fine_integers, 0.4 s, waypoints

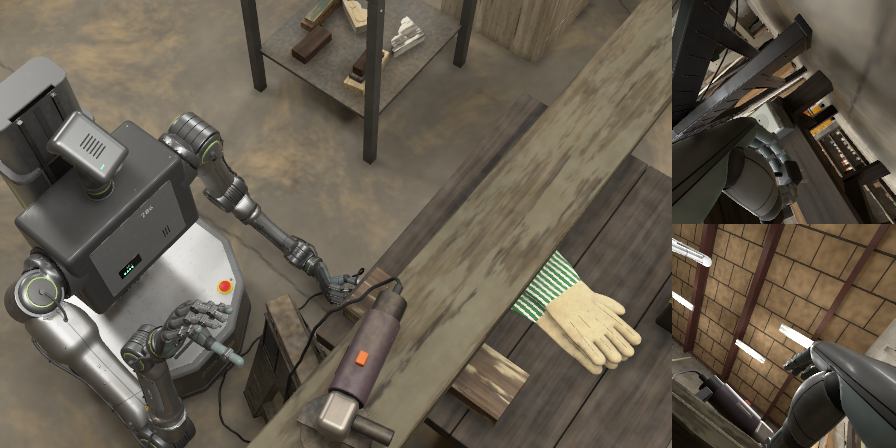R 586 -116 1064, 94 24 22, -28 21 94, 114, tips 18 -13 147, 25 124 148, 5 125 149, -15 125 145, -33 123 122. L 485 432 177, 84 52 14, -50 85 -14, 28, tips 18 -36 147, 26 -81 149, 5 -81 149, -15 -76 145, -33 -78 130. Camera 1096 -414 2484, -31 37 -87, 78 63 -1
58601,-11575,106363,7334,12724,12881,11420,1825,-1286,14681,2509,12412,14841,470,12469,14912,-1493,12513,14471,-3343,12298,12237,48485,43245,17679,-4862,13518,3411,2763,1806,-3550,14691,2561,-8055,14887,463,-8130,14887,-1464,-7588,14473,-3286,-7844,13009

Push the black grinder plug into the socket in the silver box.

58595,-11562,106349,7333,12721,12881,11420,1804,-1281,14682,2510,12407,14843,469,12464,14914,-1494,12507,14473,-3344,12294,12240,47837,34152,21256,-461,11099,992,1247,2109,-7071,13281,2377,-5516,14003,483,-6689,14349,-1465,-7585,14476,-3278,-7834,13008
